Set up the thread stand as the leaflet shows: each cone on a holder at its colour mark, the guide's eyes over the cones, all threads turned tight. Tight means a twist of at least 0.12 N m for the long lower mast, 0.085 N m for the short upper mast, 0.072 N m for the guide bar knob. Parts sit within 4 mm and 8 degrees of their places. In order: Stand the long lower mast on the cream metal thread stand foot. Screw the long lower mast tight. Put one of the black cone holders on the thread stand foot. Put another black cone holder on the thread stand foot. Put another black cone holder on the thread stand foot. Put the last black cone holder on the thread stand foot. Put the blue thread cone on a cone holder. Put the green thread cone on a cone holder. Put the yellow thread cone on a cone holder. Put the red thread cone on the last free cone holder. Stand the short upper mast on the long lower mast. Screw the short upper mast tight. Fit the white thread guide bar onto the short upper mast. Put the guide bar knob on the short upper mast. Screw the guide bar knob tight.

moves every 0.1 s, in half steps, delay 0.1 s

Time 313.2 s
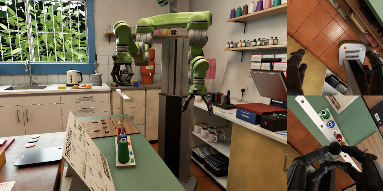C510 R469529497500600500405500531021t518482646i518519646m482507642r482495641e483485570 L570570514500600500411500546126t518574647i518426647m482426647r482574647e582531587

hold
hold
R498500504
R498500504
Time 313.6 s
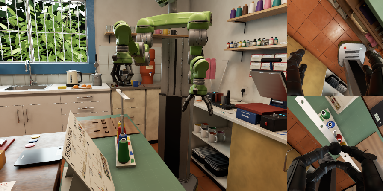C510 R469530496500600500405500531021t518482646i518519646m482507642r482495641e483485570 L570570514500600500411500546126t518574647i518426647m482426647r482574647e582531587

hold
hold
R503516504
R504532505
R504534505500510500500
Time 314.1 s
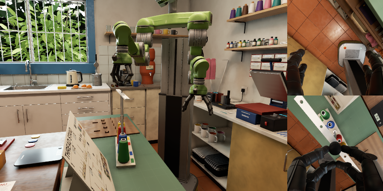C510 R469531497500600500405500532021t518482646i518519646m482507642r482495641e483486571 L570570514500600500411500546126t518574647i518426647m482426647r482574647e582531587

R505524503498522499500
R506516501500538500500
R507508499500550500500
R507504499500546500500
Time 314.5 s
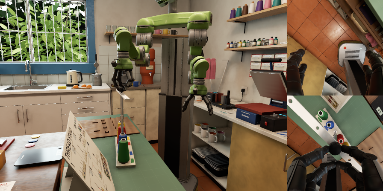C510 R470537496500600500411500546021t518482646i518519646m482507642r482495641e483491571 L570570514500600500411500546126t518574647i518426647m482426647r482574647e582531587

R506502501500534500500
R504498502500518500500
R501498503
hold
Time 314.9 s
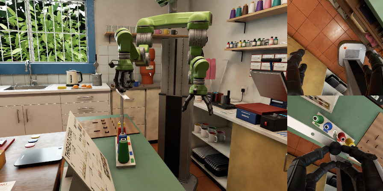C510 R471538496500600500426500567021t518482646i518519646m482507642r482495641e484493570 L570570514500600500411500546126t518574647i518426647m482426647r482574647e582531587

hold
hold
hold
R500496504
hold
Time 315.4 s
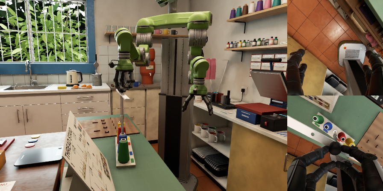C510 R471538496500600500426500567021t518482646i518519646m482507642r482495641e484493570 L570570514500600500411500546126t518574647i518426647m482426647r482574647e582531587

hold
hold
R501500503500504500500t500512496i500482493m500496498r500504499
R501502503500508500500t500511496i500483494m500497499r500503499
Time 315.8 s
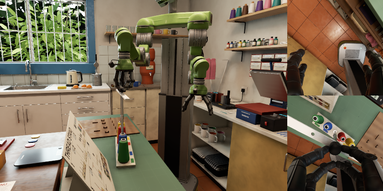C510 R471537496500600500426500567021t518481646i518519646m482507642r482495641e484493570 L570570514500600500411500546126t518574647i518426647m482426647r482574647e582531587

R504504502500516500500i500484494m500498499r500502499
R504504500500526500500t500510497i500485495m500498500r500502500
R505502498500546500500m500498500r500501500
R507498495498568499500i500486495m500499500
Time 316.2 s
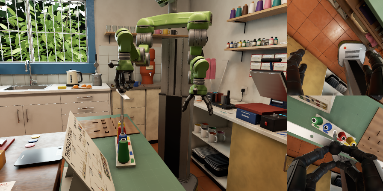C510 R471538496500600500434500575022t518481646i518519646m482508642r482494642e484494570 L570570514500600500411500546126t518574647i518426647m482426647r482574647e582531587

R506498492500586500500
R505500489500598500500r500501499
R502500487500604500500i500487495
R499498488500606500500
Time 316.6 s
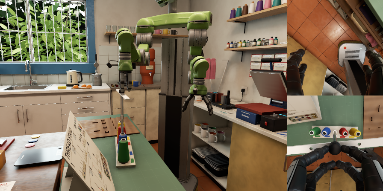C510 R472538493500600500487500599022t518481647i518519646m482508643r482494643e484496567 L570570514500600500411500546126t518574647i518426647m482426647r482574647e582531587

R497498489500606500500t500510497
R494500490500604500500
R491500491500606500500
R488500494500606500500
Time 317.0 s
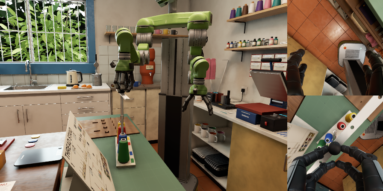C510 R472538490500600500560500580022t518481647i518519646m482508643r482494642e484499563 L570570514500600500411500546126t518574647i518426647m482426647r482574647e582531587

R486500497500606500500
R485500499501604498500
R486500502501604498500
R484498505500606500500
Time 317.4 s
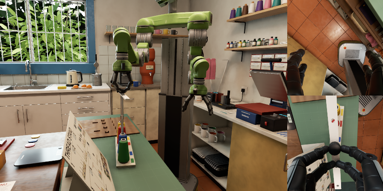C510 R469538488500600500599500516022t518480647i518519646m482508643r482494642e482500560 L570570514500600500411500546126t518574647i518426647m482426647r482574647e582531587

R485498508500606500500e492502503
R486500511500606500500i500488496r500501500e492496507
R488500514500604500500e495494511
R490498515500604500500e495494513
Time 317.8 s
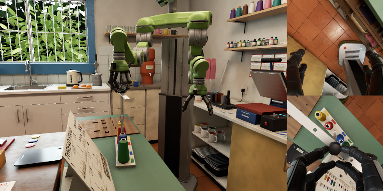C510 R465539489500600500582500443022t518481647i518519646m482508643r482494642e480500561 L570570514500600500411500546126t518574647i518426647m482426647r482574647e582531587

R493500519500606500500e497494514
R494500520500606500500e498496517
R499500520500604500500e499498515
R502500519500606500500e501498516
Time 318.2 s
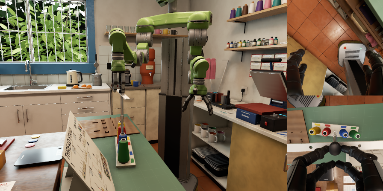C510 R463539492500600500519500402022t518481647i518519646m482508643r482494643e479499564 L570570514500600500411500546126t518574647i518426647m482426647r482574647e582531587

R503500520500606500500e503498515
R508500520500606500500e503506513
R510500516500604500500
R512500513500600500500
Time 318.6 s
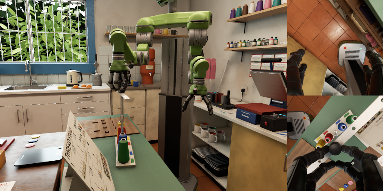C510 R464539495500600500445500416022t518482647i518520646m482508643r482494643e480499567 L570570514500600500411500546126t518574647i518426647m482426647r482574647e582531587

R511500510500582500500
R507500508500558500500
R504500505501532498500
hold
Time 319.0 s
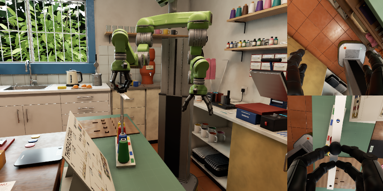C510 R466539497500600499408500462022t518482647i518520646m482508643r482494643e481503568 L570570514500600500411500546126t518574647i518426647m482426647r482574647e582531587

hold
hold
R500498504500496500500t500505498i500493498m500499500
R500498504499492502500t500501500i500499500m500499500r500501500
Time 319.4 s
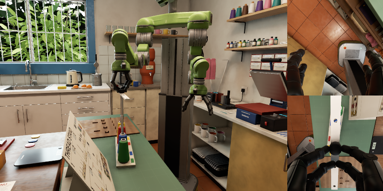C510 R466539497501600500406501467022t518482647i518520646m482508643r482494643e481503568 L570570514500600500411500546126t518574647i518426647m482426647r482574647e582531587

R497498501499474502500t500499500i500501500m500501500r500499500
R494498499500452500500t500498500i500501500m500502500r500498500
R490498497500424500500t500497500i500502500m500503500r500497500
R488498494500404500500t500497500i500502500m500504500r500496500
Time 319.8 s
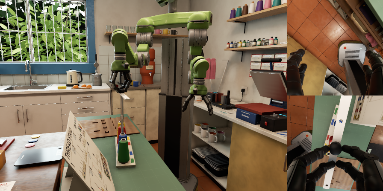C510 R466539496501600500417500444026t518480647i518522647m482509643r482493643e481503568 L570570514500600500411500546126t518574647i518426647m482426647r482574647e582531587

R489496490500394500500t500493500i500507500m500512502r500487502
R493496487500394500500t500495500i500506500m500513503r500485503e497468492
R497496487497394501500i500503500m500512503r500486503e497468492
R500498487497392501500i500499500m500508502
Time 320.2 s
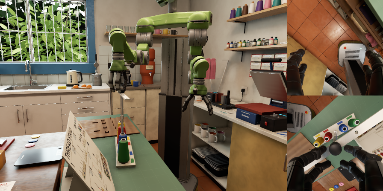C510 R464538493500600500479500402038t518474647i518528647m482520645r482480645e480497566 L570570514500600500411500546126t518574647i518426647m482426647r482574647e582531587

R502498487498392499500r500495501
R505498487500394500500
R508498488499394502500
R512498490497392501500m500501500
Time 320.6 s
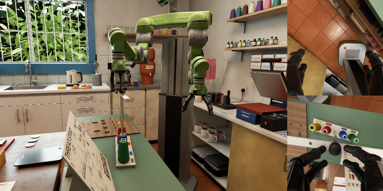C510 R464538490500600500555500416037t518474647i518527647m482526647r482474646e480492564 L570570514500600500411500546126t518574647i518426647m482426647r482574647e582531587

R514498494498392499500
R515498497500392500500
R516498499500394500500
R516498504500394500500e507496499
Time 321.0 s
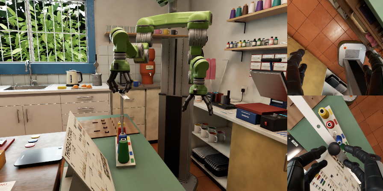C510 R467538488501600500598500480037t518474647i518526647m482526647r482474646e481487563 L570570514500600500411500546126t518574647i518426647m482426647r482574647e582531587

R515498506498394499500e507504504
R516498508498392499500e508508506
R514498512499392502500e507504508
R512500515499392502500e507506508
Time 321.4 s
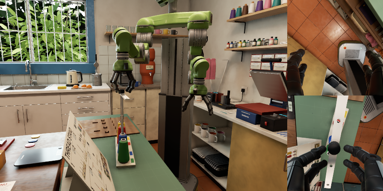C510 R471538489501600500583500555037t518474647i518526647m482526647r482474646e483487564 L570570514500600500411500546126t518574647i518426647m482426647r482574647e582531587

R509500518500392500500e503506511
R506498519500394500500e503506511
R504498518500394500500e501506512
R502500519500392500500e501504512
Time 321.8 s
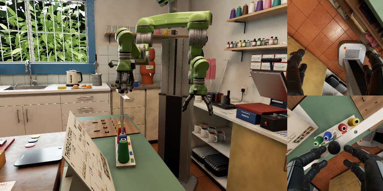C510 R473538492500600500520500598037t518474647i518526647m482526647r482474646e484489567 L570570514500600500411500546126t518574647i518426647m482426647r482574647e582531587

R497498519500392500500e498502513
R493498519500392500500e498500513
R491500518500392500500e495504511
R489498517500396500500e495500509
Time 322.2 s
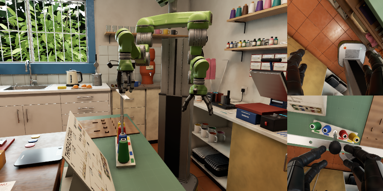C510 R472538495500600500444500583037t518474647i518526647m482526647r482474646e484489570 L570570514500600500411500546126t518574647i518426647m482426647r482574647e582531587

R489498512500418500500e495500504
R492498507500442500500e496500500
R495500504500468500500e496502498
hold
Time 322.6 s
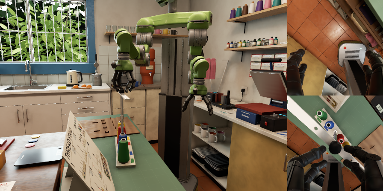C510 R470538497500600500410500543037t518474647i518526647m482526647r482474646e484490572 L570570514500600500411500546126t518574647i518426647m482426647r482574647e582531587

hold
hold
Rt500506500i500495500m500495500r500504501
hold
Rt500506500i500495500m500495500r500505500
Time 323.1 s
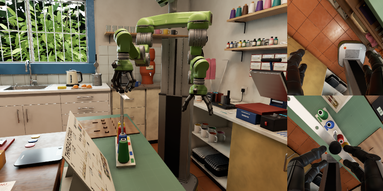C510 R470538497500600500409500541032t518476647i518525647m482525647r482475647e484490572 L570570514500600500411500546126t518574647i518426647m482426647r482574647e582531587

Rt500506500i500495500m500495500r500506500
Rt500506500i500495500m500495500r500506500
Rt500501500i500499500m500495500r500505500
Rm500495500r500506500
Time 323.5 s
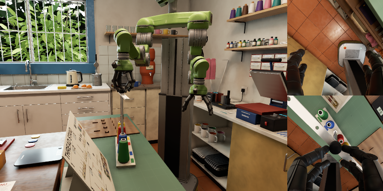C510 R470538497500600500409500541024t518481648i518522647m482519647r482481647e484490572 L570570514500600500411500546126t518574647i518426647m482426647r482574647e582531587

Rm500495500r500506500
Rm500495500r500506500
Rm500495500r500506500
Rm500495500r500506499
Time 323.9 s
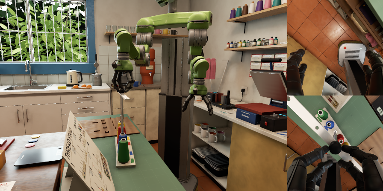C510 R470538497500600500409500541026t518480647i518522647m482513647r482488647e483490572 L570570514500600500411500546126t518574647i518426647m482426647r482574647e582531587

Rm500495500r500506499
Rm500495500r500506500
Rm500495500
Rt500505499i500495499m500497499r500502499
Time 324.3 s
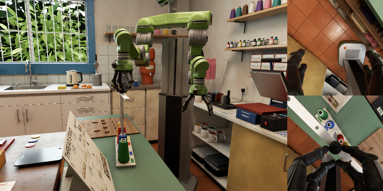C510 R470538497500600500409500541026t518480647i518522647m482508647r482494647e484490572 L570570514500600500411500546126t518574647i518426647m482426647r482574647e582531587

Rt500508497i500490497m500492496r500507496
R501498503500506500500t500506498i500492498m500495497r500504497
R504498502500516500500
R504498500500534500500i500492497
R506498496500556500500m500495497r500505497
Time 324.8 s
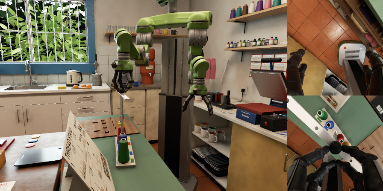C510 R470538497500600500411500546023t518481647i518521647m482507646r482494646e484490571 L570570514500600500411500546126t518574647i518426647m482426647r482574647e582531587

R509498496500578500500t500506498
R509498491500596500500i500491497m500494497r500506497
R508498488500606500500t500508497i500490497m500493497r500507497
R505498487500610500500t500509497i500489496m500491496r500508496
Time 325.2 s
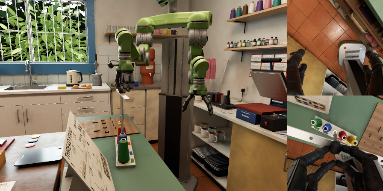C510 R472538495500600500447500585023t518481647i518521647m482507646r482494645e484493569 L570570514500600500411500546126t518574647i518426647m482426647r482574647e582531587

R500498487500610500500i500487496m500490496r500510496
R497498487500610500500t501510496i500486495m500489495r500511495
R495498488500610500500
R491498491500610500500
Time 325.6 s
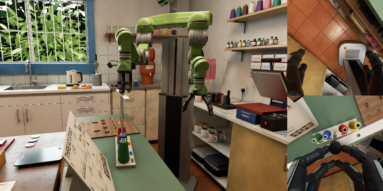C510 R472538491501600500524500597023t518481647i518520646m482506646r482495645e484496565 L570570514500600500411500546126t518574647i518426647m482426647r482574647e582531587

R488498492500610500500
R487498495500610500500
R485498499500610500500
R484498501500610500500
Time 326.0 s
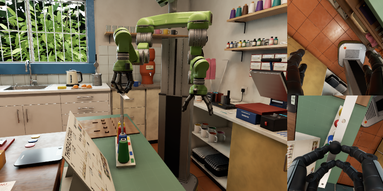C510 R470538488501600500587499550023t519481647i518520646m482506646r482495645e483498562 L570570514500600500411500546126t518574647i518426647m482426647r482574647e582531587

R485498503500610500500
R485498508500610500500
R486498511500610500500
R488498514500610500500e493500505
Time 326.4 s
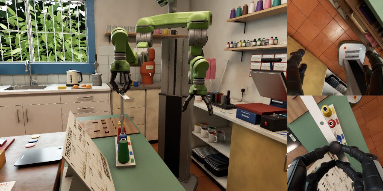C510 R466539488500600500596500473023t519481647i518520646m482506646r482495645e481500560 L570570514500600500411500546126t518574647i518426647m482426647r482574647e582531587

R489498517501608498500e493492510
R493498519501610498500e495490513
R496498521500610500500e497494514
R499498520500610500500e499494515
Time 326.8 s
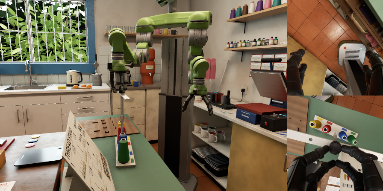C510 R464539490500600500547500412022t519481647i518520646m482506646r482495645e479500562 L570570514500600500411500546126t518574647i518426647m482426647r482574647e582531587

R502498519500608500500e501496516
R505498521501610498500e502496514
R508498520501610498500e503498515
R511498517500610500500e503504513
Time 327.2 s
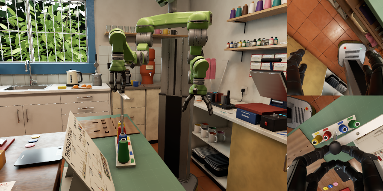C510 R463539494500600500470500405022t519481647i518520646m482506646r482495645e480499566 L570570514500600500411500546126t518574647i518426647m482426647r482574647e582531587

R513498514500596500500e505512507
R511498510500574500500e504514500
R506498505500544500500
R504498502500518500500
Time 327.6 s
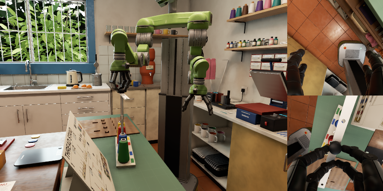C510 R465539496500600500416500446022t519481646i518520646m482506646r482495645e481501568 L570570514500600500411500546126t518574647i518426647m482426647r482574647e582531587

hold
R501498503t500511496i501487496
R501498503500500500500
Ri501487496
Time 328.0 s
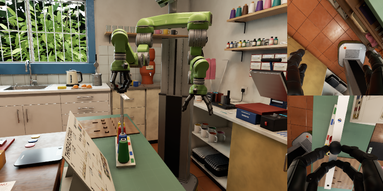C510 R466539497500600500412500453022t519481647i518520646m482506646r482495645e481502568 L570570514500600500411500546126t518574647i518426647m482426647r482574647e582531587

R501498503500498500500t500505499i501493498m500494498r500505498
R501498503500496500500t501500500i500499500m500499500r500501500
R499498502500484500500t500499500i500501500m500501500r500499500
R496498498500464500500t500498500i500501500m500502500r500498500
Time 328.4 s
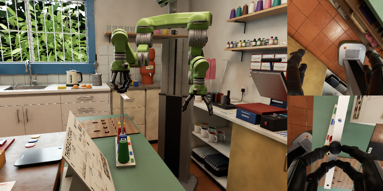C510 R466539497500600500412500452024t519481647i518521647m482507646r482494646e481502568 L570570514500600500411500546126t518574647i518426647m482426647r482574647e582531587

R493498496500440500500t500498499i500502499m500502499r500498499
R490498493498416499500t500497500i500502500m500503500r500497500
R491498491498400499500t500492500i500508500m500513501r500487501
R493498487500394500500t500493500m500517501r500482501
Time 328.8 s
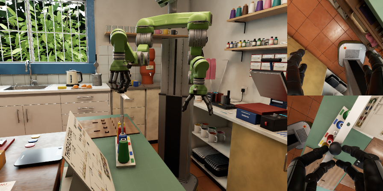C510 R464539495500600500439500421028t519478646i518523646m482509646r482492645e480499567 L570570514500600500411500546126t518574647i518426647m482426647r482574647e582531587

R496498487499394502500t500496500i500505500
R500500487498394499500t500501500i500500499r500490500
R504498488498396499500i500497500
R505498489499396502500e502468492
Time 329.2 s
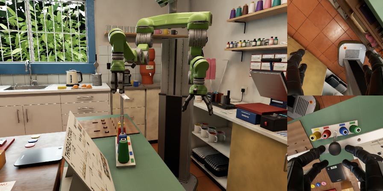C510 R464539492501600500512500401040t519472647i518529647m482525647r482476646e480494565 L570570514500600500411500546126t518574647i518426647m482426647r482574647e582531587

R508498488499394502500
R511498492498394499500
R514498494498394499500
R515496497498396499500
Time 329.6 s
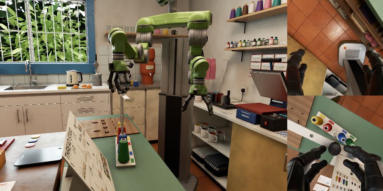C510 R465539489500600500578500437036t519474647i518526647m482526647r482474646e480489564 L570570514500600500411500546126t518574647i518426647m482426647r482574647e582531587

R516498499499394502500e508492497
R516498504499394502500e508504497
R515498506500396500500e506504501
R516498508500396500500e505504503
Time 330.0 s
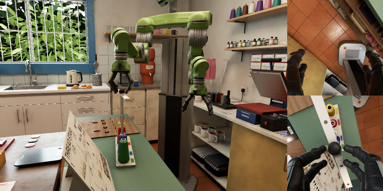C510 R468539488500600500600500510036t519474647i518526647m482526647r482474646e482487564 L570570514500600500411500546126t518574647i518426647m482426647r482574647e582531587

R514500512500394500500e506506505
R512500515500394500500e506506510
R510498516500394500500e503504511
R507496517498394499500e503504513
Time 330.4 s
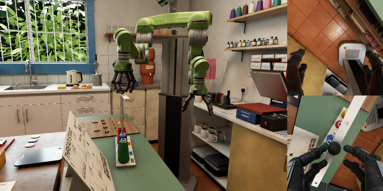C510 R471539490500600500565500576036t519474647i518526647m482526647r482474646e484488565 L570570514500600500411500546126t518574647i518426647m482426647r482574647e582531587

R503498520500394500500e503504513
R501500521500394500500e500502513
R497500519500394500500e499506511
R494498517500394500500e497504510
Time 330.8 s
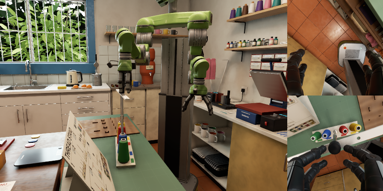C510 R473539493500600500493500600036t519474647i518526647m482526647r482474646e484489568 L570570514500600500411500546126t518574647i518426647m482426647r482574647e582531587

R491498518500396500500e497504510
R490498515500396500500e495502509
R489500512500406500500e495502506
R491498509500428500500
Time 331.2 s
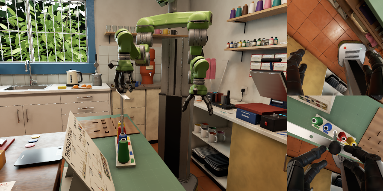C510 R471539496500600500426500567036t519474647i518526647m482526647r482474646e484490571 L570570514500600500411500546126t518574647i518426647m482426647r482574647e582531587

R495500506500456500500
R497500505500480500500
hold
hold
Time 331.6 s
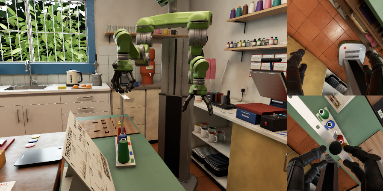C510 R470539497500600500407500536036t519474647i518526647m482526647r482474646e483489572 L570570514500600500411500546126t518574647i518426647m482426647r482574647e582531587

R499498502
hold
hold
Rt500505500i500495500m500495500r500504500
hold
